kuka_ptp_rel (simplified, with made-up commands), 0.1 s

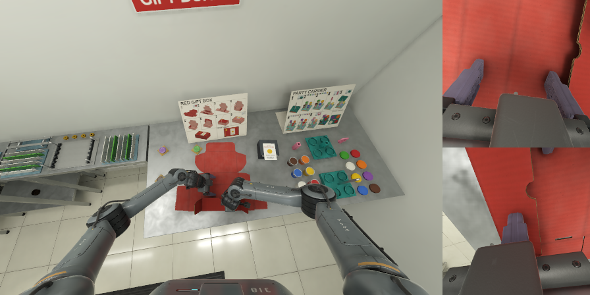R joints 41 18 -98 85 -58 -43 58, 275 -44 891, 1 0 -100, 100 0 1, 0. L joints 27 26 -67 72 -44 -18 14, 377 51 880, 1 -47 -88, -100 -1 0, 94. Torso joints 695. Base. Head 0 66. Camera 220 0 1805, 41 0 -91, 0 -100 0

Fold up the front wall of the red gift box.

R: PTP_REL {A1 -0.02, A2 -0.02, A3 -0.03, A4 -0.04, A5 0.05, A6 0.01, A7 -0.02}
R: GRIP(0.2)
L: GRIP(94.0)
